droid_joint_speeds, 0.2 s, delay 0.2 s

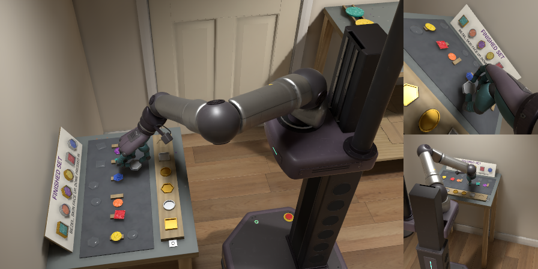R joints -33 76 -63 106 125 62 -107, 570 -55 891, 2 -4 -100, 96 29 1, 19, tips 17 23 107, 17 70 108, 6 44 66, -10 42 59, -22 40 54. Torso joints 766. Base. Camera 486 878 1917, -10 -71 -70, -99 15 -1

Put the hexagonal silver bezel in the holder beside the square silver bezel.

[0.48, 0.10, -0.10, 0.09, -0.15, 0.55, -0.60, 0.96, 0.000, 0.000, 0.000, 0.000, 0.000, 0.000, 0.000, 0.000, 0.000, 0.000, 0.000, 0.000, 0.000, 0.000, 0.000, 0.001, 0.000, 0.000, 0.00]
